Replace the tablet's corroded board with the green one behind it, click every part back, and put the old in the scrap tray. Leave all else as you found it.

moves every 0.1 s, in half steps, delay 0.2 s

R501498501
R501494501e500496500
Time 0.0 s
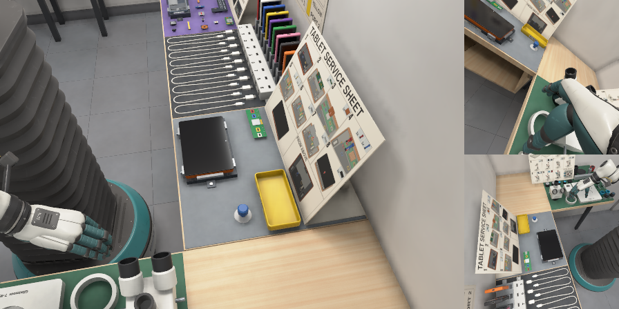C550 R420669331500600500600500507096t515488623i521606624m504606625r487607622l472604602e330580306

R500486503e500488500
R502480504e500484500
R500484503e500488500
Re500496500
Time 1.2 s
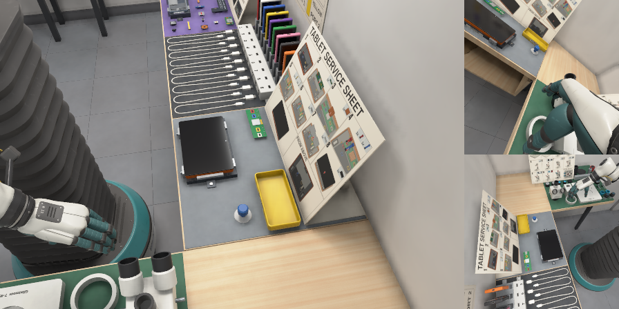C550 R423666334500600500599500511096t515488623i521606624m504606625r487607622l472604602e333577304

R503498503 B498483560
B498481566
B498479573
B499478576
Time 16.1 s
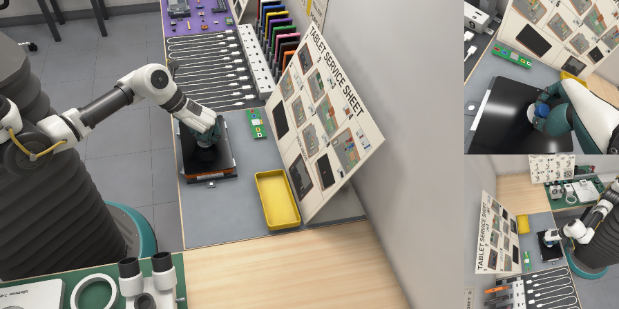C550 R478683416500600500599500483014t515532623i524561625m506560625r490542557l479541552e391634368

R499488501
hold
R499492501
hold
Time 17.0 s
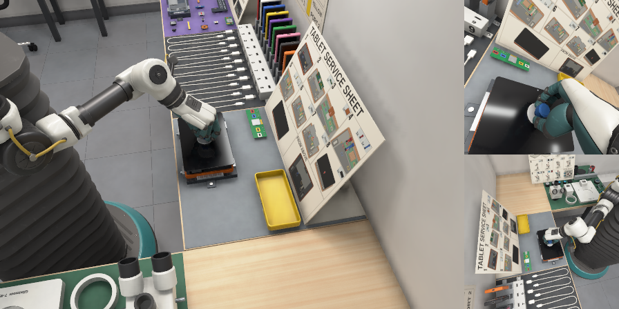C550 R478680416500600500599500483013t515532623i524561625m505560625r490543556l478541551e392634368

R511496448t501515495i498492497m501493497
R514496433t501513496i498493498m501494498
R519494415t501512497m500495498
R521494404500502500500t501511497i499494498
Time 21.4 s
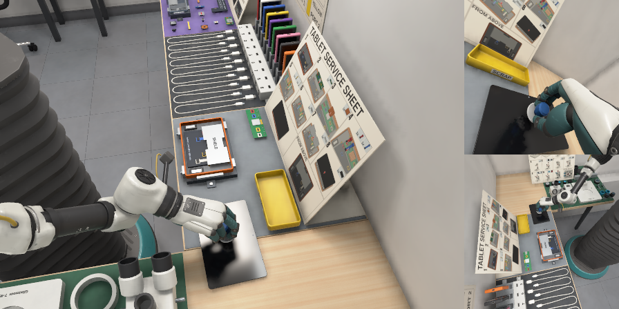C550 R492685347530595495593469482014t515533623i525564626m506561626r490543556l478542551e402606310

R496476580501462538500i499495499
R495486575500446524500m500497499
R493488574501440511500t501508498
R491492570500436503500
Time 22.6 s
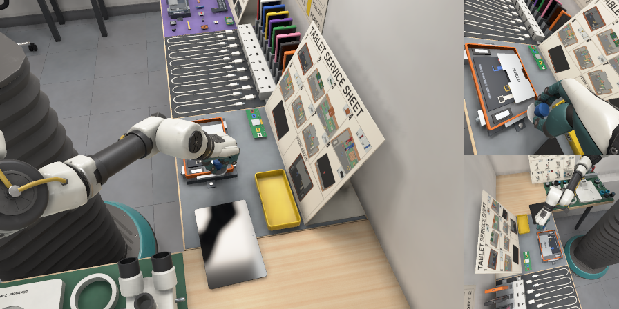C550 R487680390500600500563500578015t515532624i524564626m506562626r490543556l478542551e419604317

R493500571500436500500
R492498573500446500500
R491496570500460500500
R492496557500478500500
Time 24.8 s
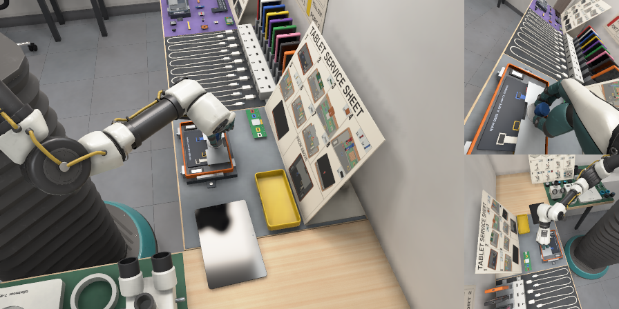C550 R485685416501600501510499600014t515534623i525564626m506562626r490543556l478542551e422621345

R496480502t503523490
R497478503
R497476503
R497476503
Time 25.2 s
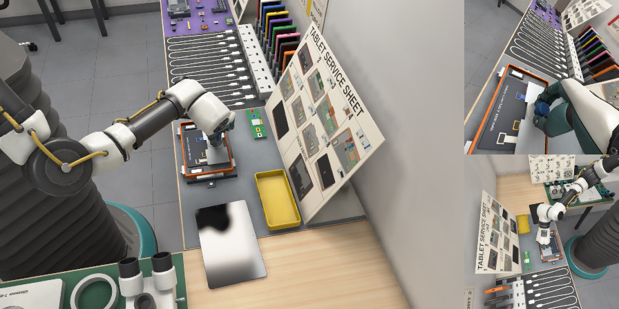C550 R485685416500600500510500599014t515534623i525564626m506563627r490543556l478542551e422620344

R497474503t502518493i497485495m500486493
R496490499
R500494500
Ri497487496m499489495
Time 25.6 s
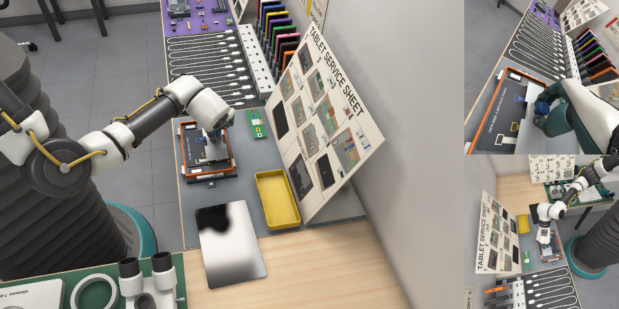C550 R484682416501600500510499599014t515535623i525565626m506563626r490543556l478542551e423619343

hold
hold
hold
hold
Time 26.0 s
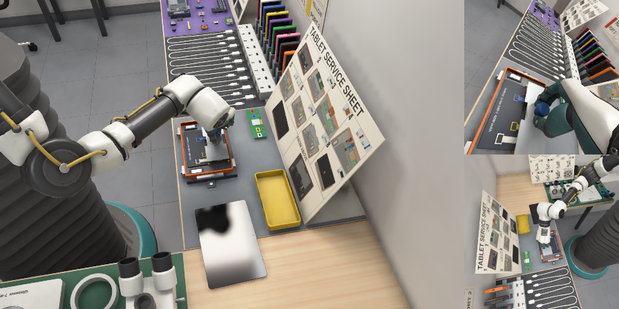C550 R485682416500600500510500599014t515534623i525563626m506561626r490543556l478542551e423619343

hold
R497496500
hold
hold
hold
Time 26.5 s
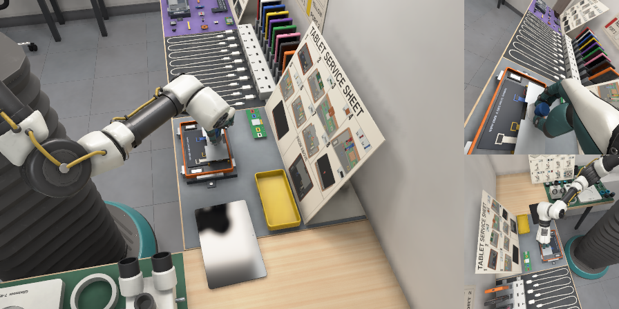C550 R485681416500600500510500599014t515534623i524563626m506561626r490543556l478542551e423619342

R501488490500502500500t502516495i498490497m500491497
R507482477499508501500t501513496i498491497m500493497
R514484454499522501500t501512497i498492498
R522490434500536500500t501511497i499493498m500495498
R527496412500550500500t501510497
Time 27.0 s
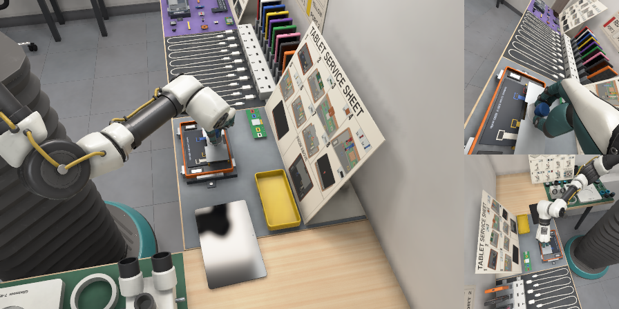C550 R485680413500600500512500599014t515533623i524563626m506561626r490543556l478542551e424617339

R532496403500558500500i499494499m500496499
R535498397500560500500t501509497
R535498397499560499500i499495499
R539500398499562499500
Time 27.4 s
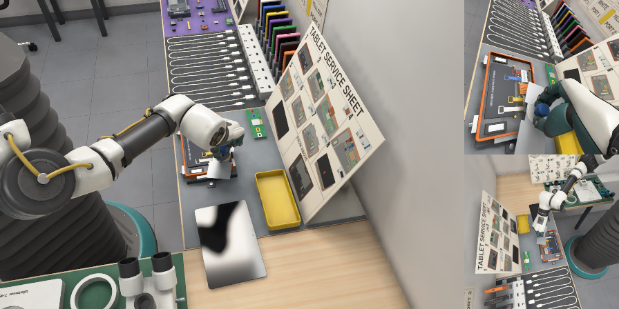C550 R491679397499600500543500590015t514532624i525563626m506561626r490543556l478542551e424607324

R545500404500562500500m500497498
R551502403500562500500
R554502403499562499500m500497499
R555504405499562499500
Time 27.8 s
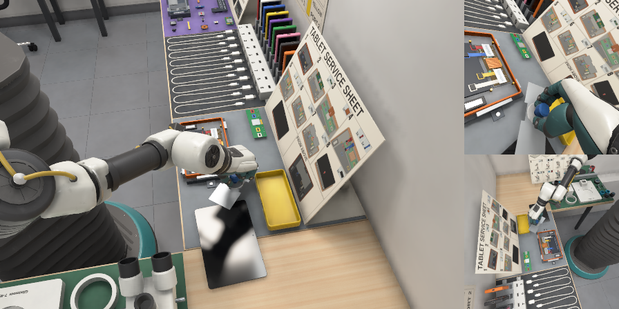C550 R499679375499600500577500564015t514532624i525563626m506561626r490543556l478542551e425596314

R554504406500562500500
R557504406500564500500
R561502410499560499500
R574500435499540499500
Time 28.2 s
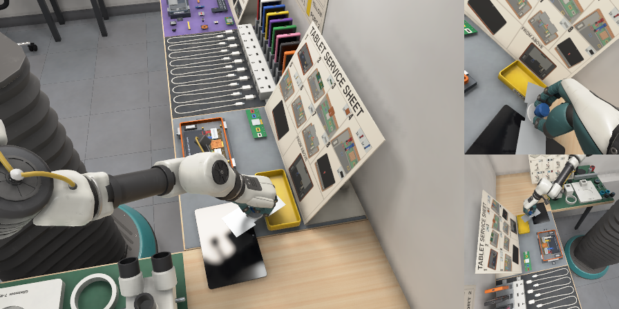C550 R511681356499600500597501526015t514532624i525563626m506562626r490543556l478542551e426593313

R583502461499518499500
R573516487
R554532502
R526538510
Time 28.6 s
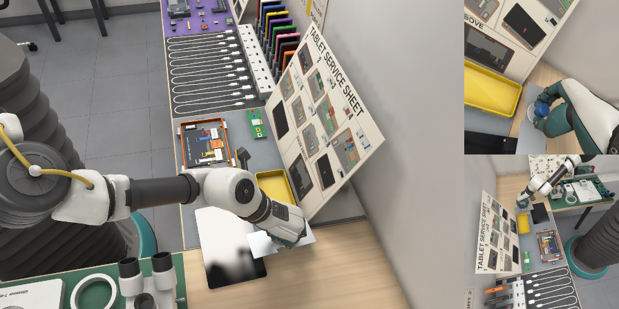C550 R525681341500600501600500497015t514532624i525563626m506562626r490543556l478542551e430599320

R508534509
R498524506
R496514504
R497512503
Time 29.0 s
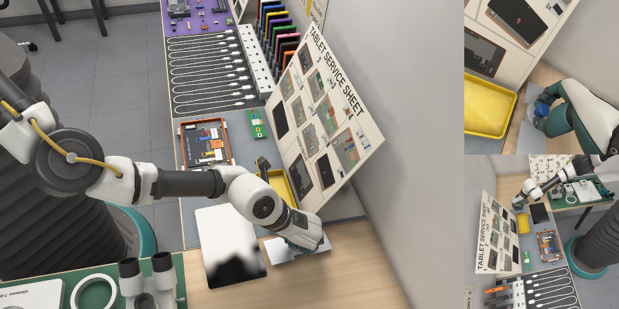C550 R533689341500600500600500496015t514532624i525563626m506562626r490543556l478542551e434607336

R496512502t502507498i499497499m500498499
R497506503t501502500i500499500m500499500
Rt500499500i500501500m500501500
Rt500497500i500504500m500504500
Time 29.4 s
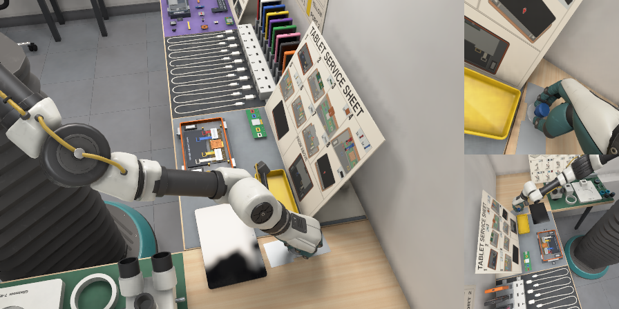C550 R533692341500600500600500497015t514532624i525563626m506561626r490543556l478542551e436609340

Rt500495500i500506500m500506500
Rt500488501i500511500m500513500r500498503l500498503
Rt501486501i499511500m501513500r500499503
Rt501485501i499510499m501511499r500498506l501498506
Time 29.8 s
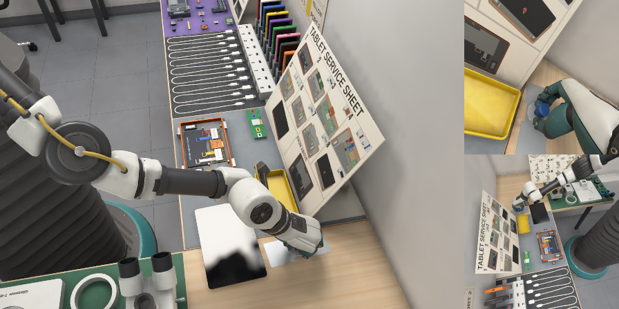C550 R533692341500600500600500497018t514531623i525565625m506563625r490543556l478542551e436609341

Rt501498501i499501500m501509501r500499503l501499503
Rt500503500i500498500
Ri500496500m500498501r500500502l500500502
Rt500505500m500495501l500500503
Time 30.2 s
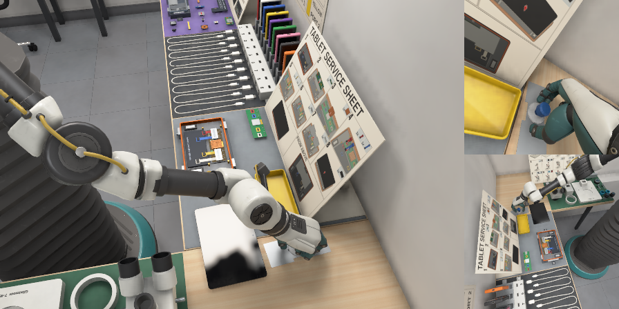C550 R533693341500600500600500496044t515517624i524576625m507576625r490541561l479540556e436610341

Ri500497500m500495500
Rt500504500i500498500m500500499r500499503
Rt501507499i499497500m500500499r500499501l501500499
Rt500503499i499499500m500501500r500500498l501500497
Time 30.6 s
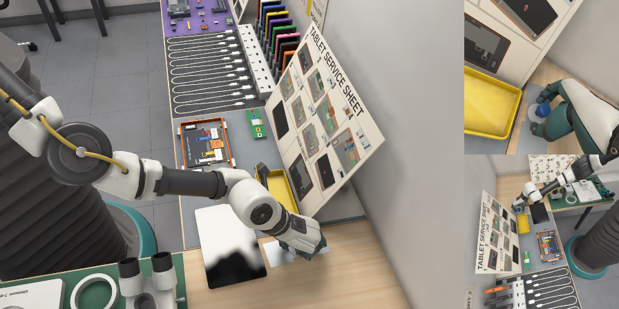C550 R533693341500600500600500496037t515521625i524573625m507574626r490541563l478539558e436609341

R496494502t500505499i499496499m500499500
R496482502m500498500r500500497
R499468501t501507499i500495499m500497499r500501498l500501498
R499452501t501503499i500498500r500501498
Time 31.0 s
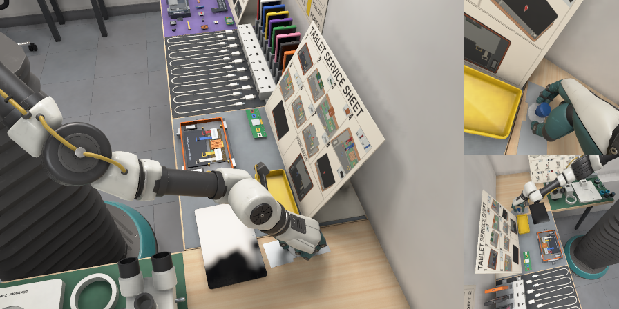C550 R533693341500600500600500496034t515524624i523572625m507574625r490541562l479540556e435609341

R497446500t500495501i501503501m500499501r500500502l500500502
R496452502m500500501
R496462502
R497476503i500501500r499500502l500500502
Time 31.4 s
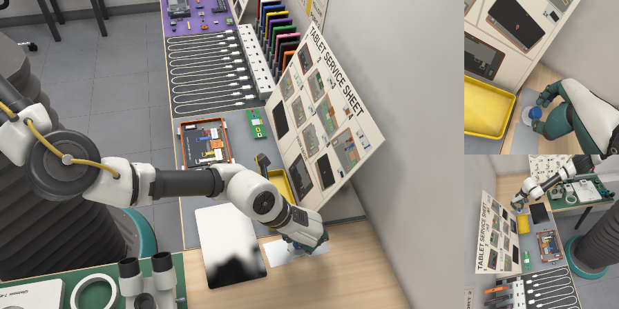C550 R533684341500600500600500496030t515526624i524570625m507572625r491541562l479540556e434606332

Rr500500502l500500502
Rr500500502
Rr500500502
Rl500499501
Rt500499500i500502501
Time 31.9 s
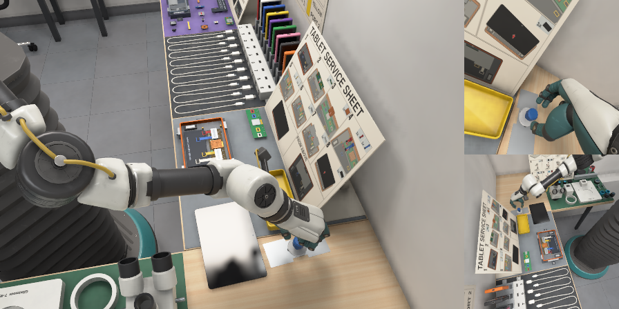C550 R533681341500600500600500496035t515522625i524572625m507572625r490540565l479540559e434602328

Rt500492501i499510502m499491494
Rt500482501i497520501m498476477
Rt500472500i493527499m499474462
Rt501477498i494521497m502483461
Rt501485498i495511497m502495475
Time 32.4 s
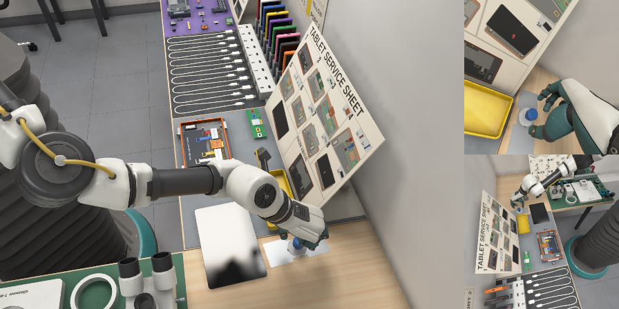C550 R533681341500600500600500496045t515511626i522586627m503555611r490540566l478539560e434603328

Rt500491498i497505498m500498489
Rm500499494
Rm500499495
hold
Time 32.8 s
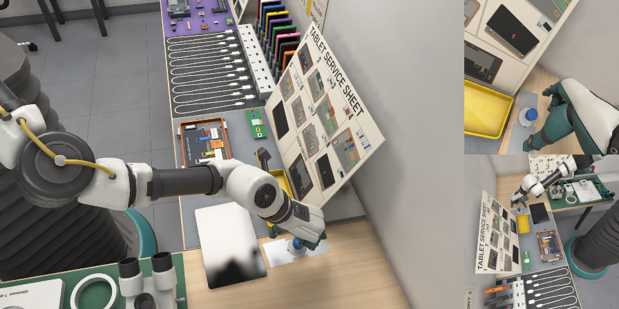C550 R533681341500600500600500496067t515490624i516601625m506544579r490540566l478539560e434603328

R497496503
R495496506t500512501i500492501
R486498519t500516500i500488501
R474500533500498500500t500515499i500488501
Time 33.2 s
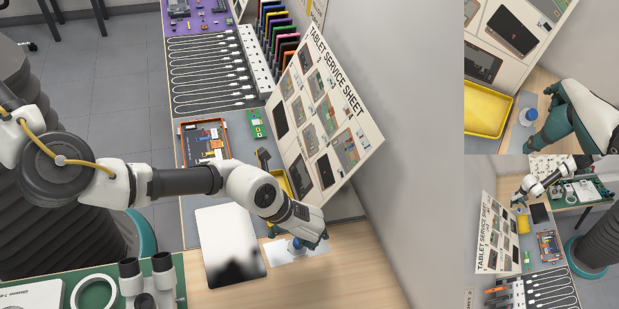C550 R533681341500600500600500496070t515488623i515604624m506543574r490540566l478539560e434603328

R462500549500496497500t500510494i500494499
R451502564500494497500t501511486i500493490
R442504580501492496500t501510485i500491486
R437504589501490496500t501511488i501490483
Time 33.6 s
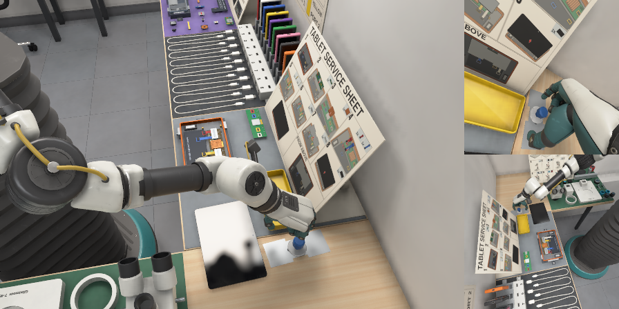C550 R528682348501600500600499498045t515507621i515590626m506543574r490540566l478539560e431603326

R435506592501490496500t501512494i501491489
R435506592500492497500i502490495
R433508593500492497500t501511499i501490499
R433506593501490496500t500504500i500496500
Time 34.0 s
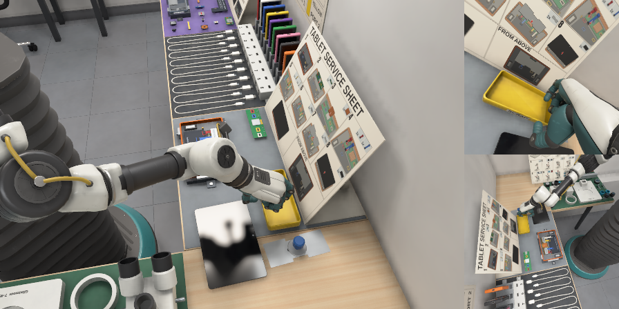C550 R515683366504600500600496505023t517521607i516576608m506543574r490540566l478539560e423609325

R433506593501490496500t500499499i500499499m500500499r500500499l501500499
R435506592500492497500t500498500i501495500m500501500r500499500l501500500
R437506592500492497500t500499500i501495500m500500501r500499500
R443506583501492496500t500502500m500500501r500500501
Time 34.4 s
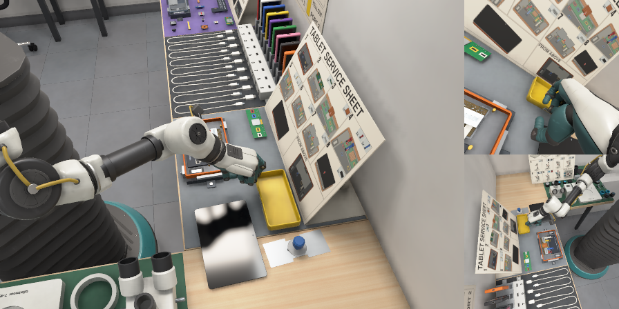C550 R502685385507600501599493511015t517526606i517570607m506543574r490540566l479539560e413619332

R449506572501492496500t500504500i500497500
R458504559501494499500t500501500i500499500r500501500
R469502544500496500500t500502499i500497499m500500498r500500498l500501498
R479500530500496500500t500501500i500499500m500500499r500500499l500500499
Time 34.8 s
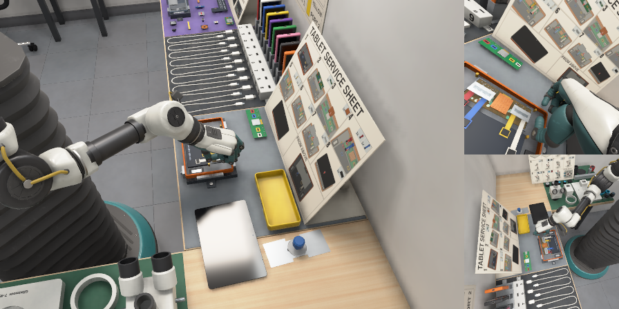C550 R491687401510599501598490516011t517528606i518564608m506544575r490540567l479539560e402628344

R488500516t500501499i500497499
Rt500499500i500500501m500500501r500500501l500500501
Rt500501500
hold
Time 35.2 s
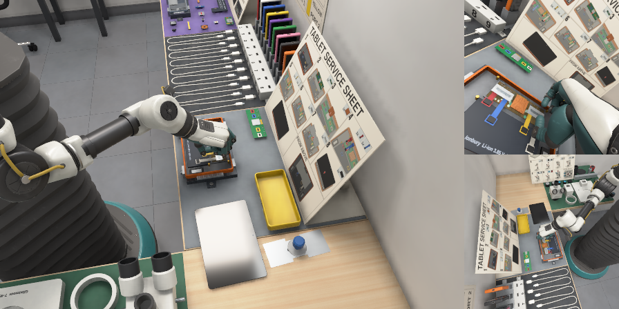C550 R487687406510599502598490518008t517529606i518562607m506543573r490540565l479539559e397631349

Ri500501500
R499506501
R500518500500500497500
R500524500
R499522501
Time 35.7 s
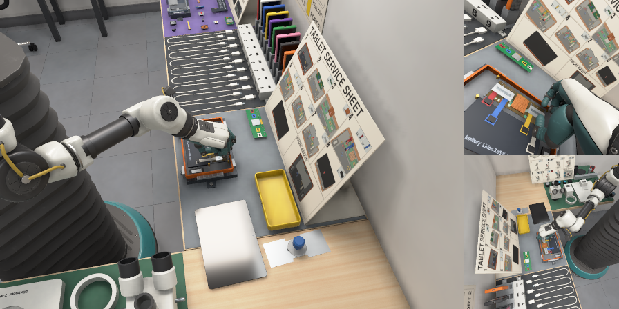C550 R487688406510599502598490518008t517530606i518564608m506543574r490540566l479539560e397631350

R499514501
hold
hold
Rt500502500i500498500
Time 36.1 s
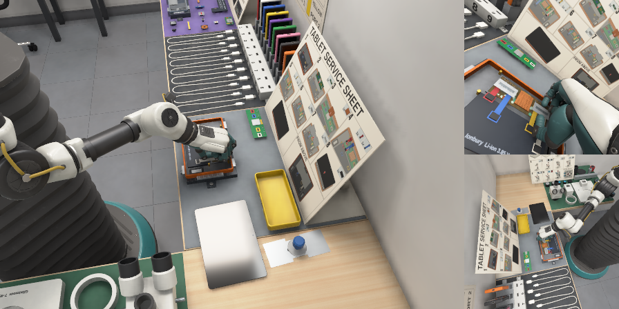C550 R487692406511599502598489518008t517530606i518563608m506543574r490540566l479539560e397631351

Rt500504500i500495500
hold
Rt500504500i500499500
Rt501501499i501497498
Rt501505497i501494496m500500497r500500497l500500498
Rt501508495i502489494
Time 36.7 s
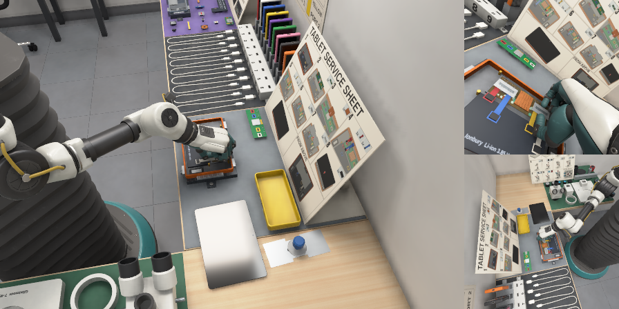C550 R487692406511599502598489518005t517533606i518562608m506543574r490540566l479539560e397631351

R499498501500500503500t501509496m500500497r500500497l501500497
R499496501499500504500t501510496i502489495m500500497r500500497l501501497
R499494501499500504500m500500497r500500497
R499494501499500504500m500500497r500500497l500500498
R499492501499500504500t501510495m500500497r500500497l500500498
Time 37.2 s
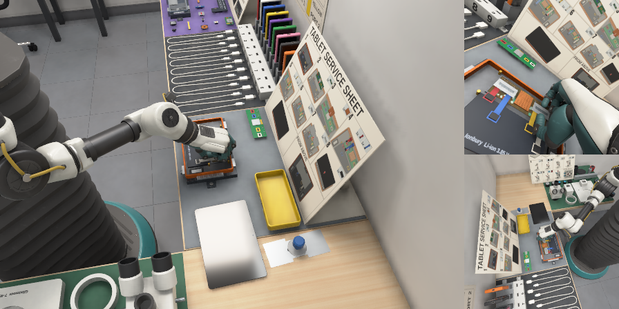C550 R487692406510599502598490518005t518533606i518561608m506544571r490540563l479540557e397631351

R499492501499500504500
R499492501499500504500m500500497r500501497l500501498
hold
R500494503m500500497l500501498
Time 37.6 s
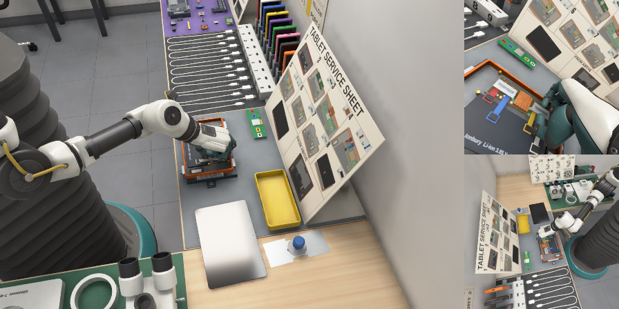C550 R487691406507600501598493518005t518533606i518561608m506544567r490540559l479540554e398631351

R501494501
R500490500t501511494m500501498r499501499
R499486501
R499482501
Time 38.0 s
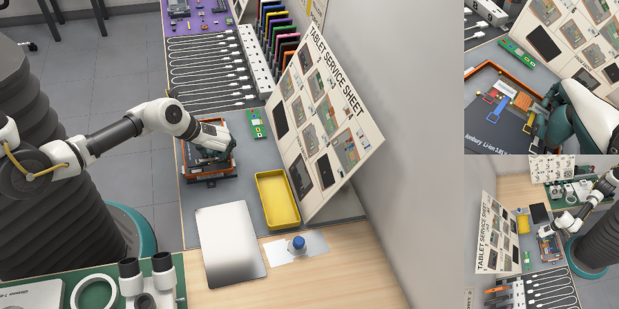C550 R487691406505600501598494518005t518533606i518561608m506544564r490541557l478541552e399631351

R499476501r500502499l500501499
R499480501
R499488501
hold
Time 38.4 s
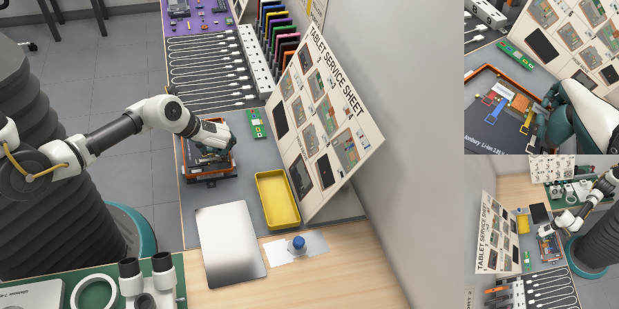C550 R487687406505600501598494518005t518533606i518561608m506545563r490542556l478542551e399630350

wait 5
R500498503
hold
hold
hold
R503498487t500510495i502490495
R508498473t500508496i502492496
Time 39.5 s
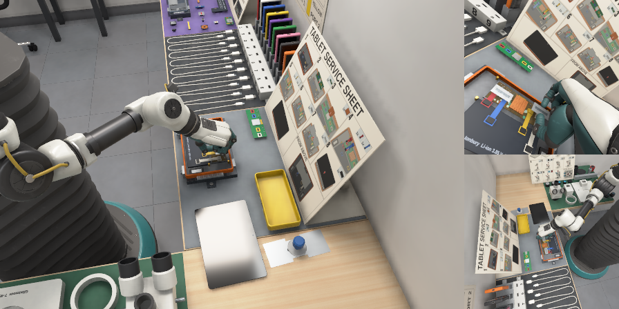C550 R487686406505600501598494518005t518533606i518561608m506545563r490543556l478542551e399630350

R513496455t500507497
R516496442t500506497i501494497
R521498428t500505497
R523500419i500495498
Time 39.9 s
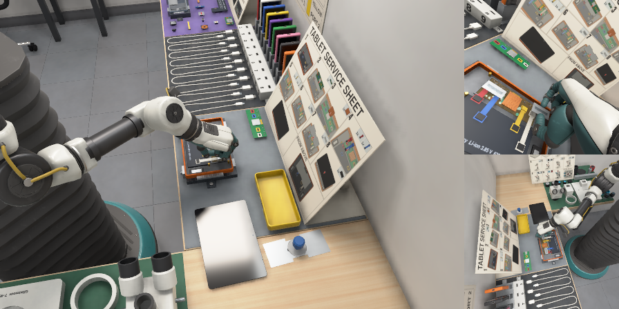C550 R489686401505600501598494518005t517533606i519561608m506545563r490543556l478542551e401628344

R524508422t500504497
R520520432t500504498
R513536455
R506544478i501496498
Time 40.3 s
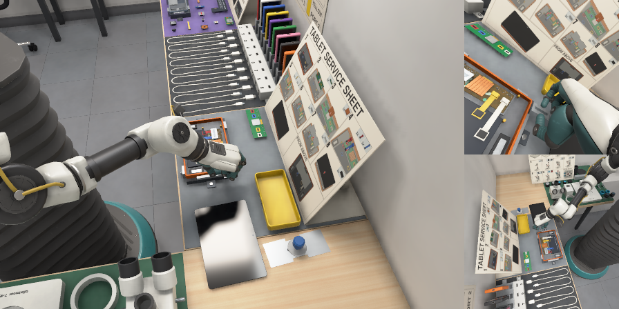C550 R494687385505600501598495518005t517532606i518561608m506545563r490543556l478542551e407620330

R501538496m500500501l501499501
R499528501t500503498i501497498
R499514501t500501500i500499500m500500501l500500501
Rt500499500i499501500m500500499l500501499
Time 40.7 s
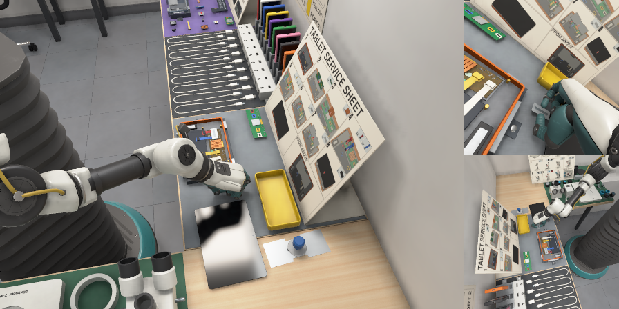C550 R496696379505600501598495518005t517532606i518561608m506545563r490543556l478542551e407620330

Rt500496501i499503501m500500499
Rt500495500i499505500
Rt500496501
Rt500497500
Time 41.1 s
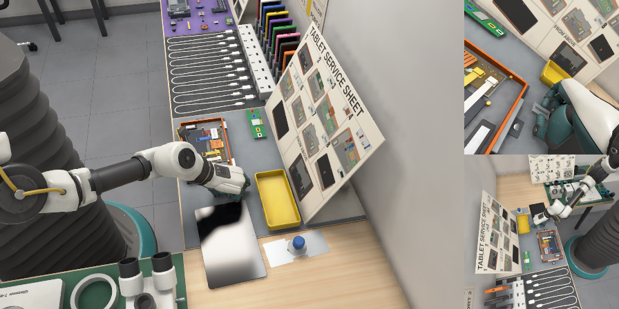C550 R495697379506600501598494518007t517531606i518562608m506545563r490543556l478542551e407621332

Rt500497500
hold
Rt500498501
hold
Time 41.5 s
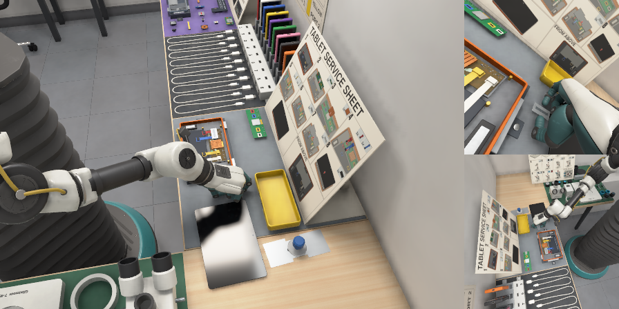C550 R496698379505600501598494518012t517528606i517566608m506545563r490543556l478542550e407621332

Rm500499511r500497510l501497509
Rt500500501m500499508r500497507l501497507
hold
R499490501m500500504r500500502l500500502
R500474503r500500502l500500502
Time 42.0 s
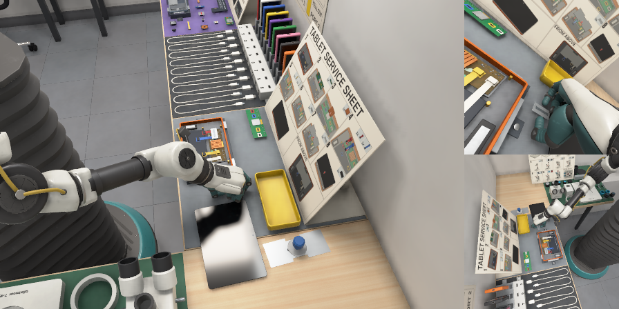C550 R495697379505600501598494518012t517527606i517566608m507543570r490541562l479540556e407621332

R498456511t500501499i500498499r500500503
R493444529t501504498i501496498m500500498r500500499l500500499
R485450553501500499500t500501499i500499499m500501500r500500501l500500501
R478468585500500497500t500503499i500497499m500500499r500500499l500500499
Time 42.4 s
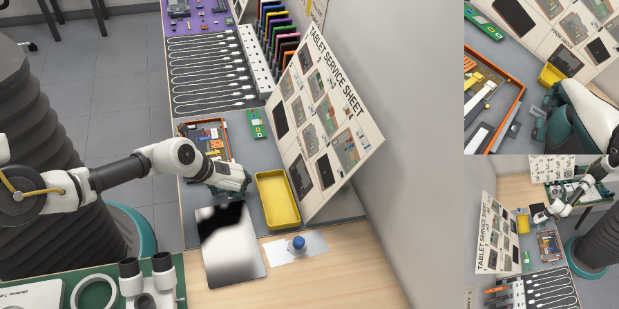C550 R495693379506600501598494518012t517528607i517566608m507543574r490540565l479539559e407620329

R474488605500500497500t500501501i500500501m500500502r500500502l501500501
R471496614500500497500i500499500m500500501r500500501
R471498611500500497500t500499501i500501501
R472498606500500497500t500500501i500500501
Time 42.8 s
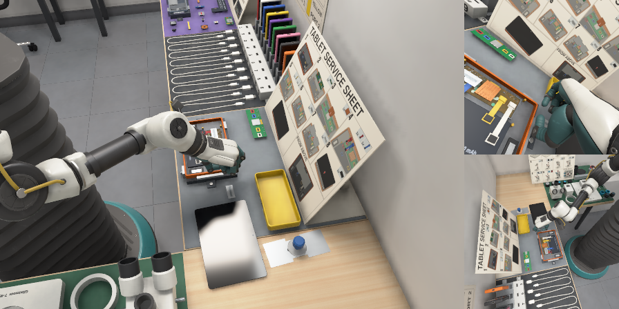C550 R492687394507600501598493518008t517531605i518563607m507543573r490540565l478539559e403625338

R476498596501500496500
R479498581
R482500562
R487500545
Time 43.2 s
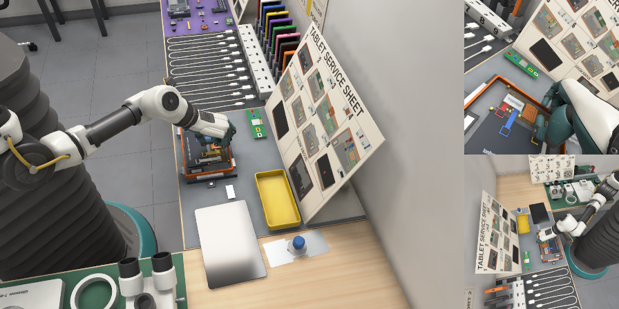C550 R486687416509600501598491518008t517530607i518564608m507543574r490540566l479539559e396633359

R492500527t500500499
R497498513
hold
hold
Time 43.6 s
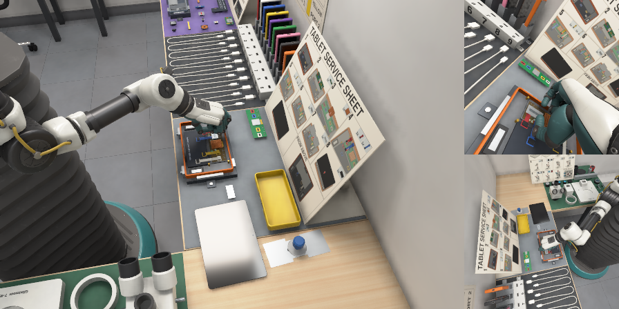C550 R484687426510600502598490518008t517531607i518564608m507543574r490540566l479539559e394634369

hold
hold
R497498500
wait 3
R499508501
R499520501
